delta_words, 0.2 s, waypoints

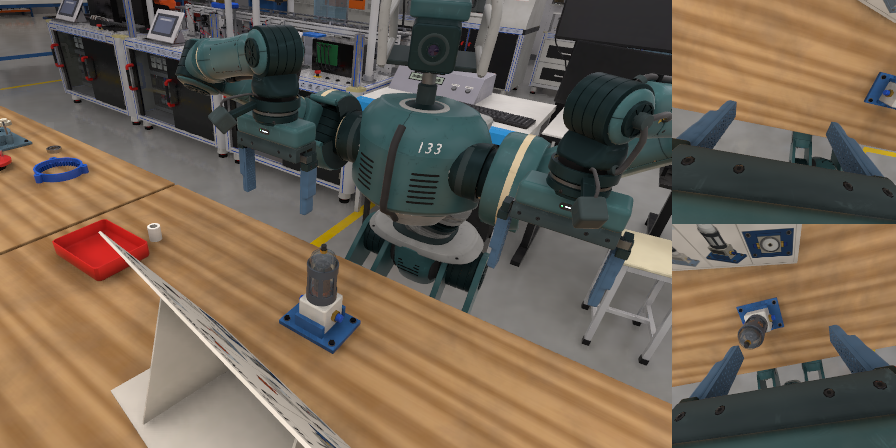R -74 309 591, 0 100 0, -83 0 56, 105. L 277 316 423, 0 100 0, -83 0 56, 110. Base. Camera 560, 3 52 85, 100 -6 0

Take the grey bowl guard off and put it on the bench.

R right 30 down 17 near 9 tipaway 0 close 13 L right 0 B500500500
